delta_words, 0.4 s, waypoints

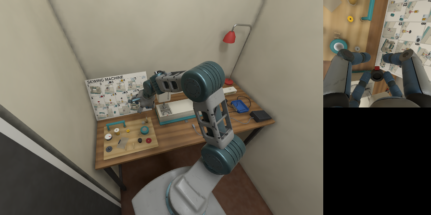R -124 627 603, -32 87 37, 31 -27 91, 49, tips 0 -34 157, 31 0 157, 0 35 157, -35 0 157. Base. Head -26 47. Camera 1540, 0 74 68, 100 0 0

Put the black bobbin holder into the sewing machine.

R right 93 up 27 near 28 tipaway 19 ccw 31 tipright 15 close 4t500499500i499500500m500496499r503500499 B500500500
